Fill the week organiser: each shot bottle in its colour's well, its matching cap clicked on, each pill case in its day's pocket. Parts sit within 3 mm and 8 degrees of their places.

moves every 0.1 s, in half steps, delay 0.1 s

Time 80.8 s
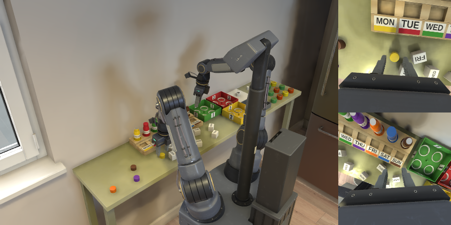C533 R533733630485599505534500594037e600651580 L485763564489599512576500565043e498651500

L500526498
L500524498500500500460
L500518496500500500460
L500510498500500500460
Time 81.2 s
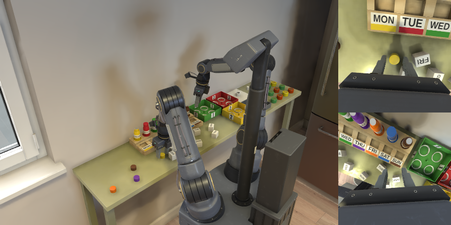C533 R533733630485599505534500594037e600651580 L485768564489599512576500565043e498653503

L498504498500500500460
L498500498500500500472
hold
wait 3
L500486498
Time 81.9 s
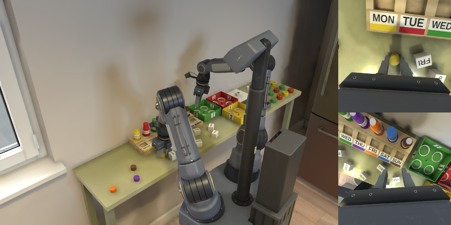C533 R533733630485599505534500594037e600651580 L485769564489599512576500565026e498653504

L498470500
L487446511
L471430523
L452424539
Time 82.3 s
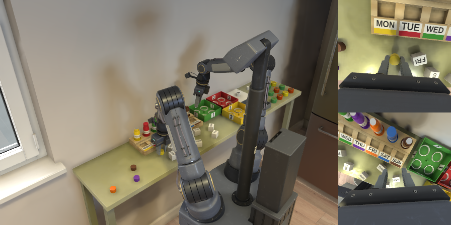C533 R533733630485599505534500594037e600651580 L483761566489599512576500565026e498652501

L438430550
L429436559500502500500
L429442559
L425444558
